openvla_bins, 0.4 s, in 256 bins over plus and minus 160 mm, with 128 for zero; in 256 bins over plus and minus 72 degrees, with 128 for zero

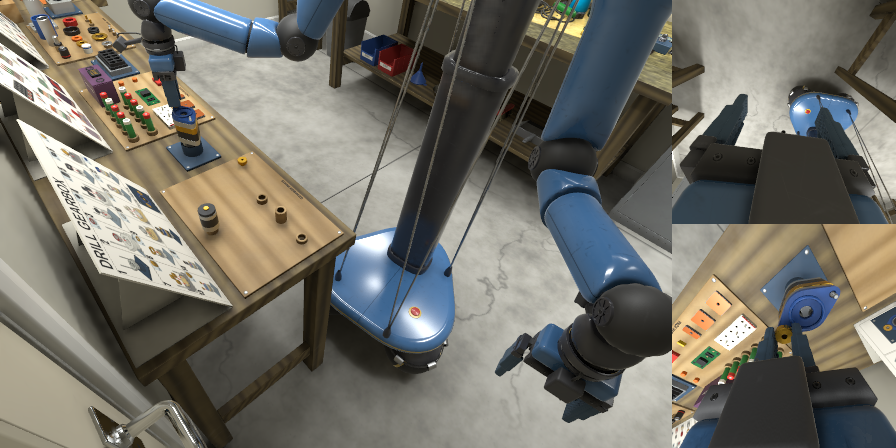R -416 -323 950, -8 66 75, 23 74 -63, 22. L 303 248 560, -7 66 75, -79 -50 36, 94. Base. Camera 1484, 7 -66 -75

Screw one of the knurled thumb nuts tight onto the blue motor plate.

128 128 128 128 128 128 101 128 128 128 128 128 128 255 128 128 128
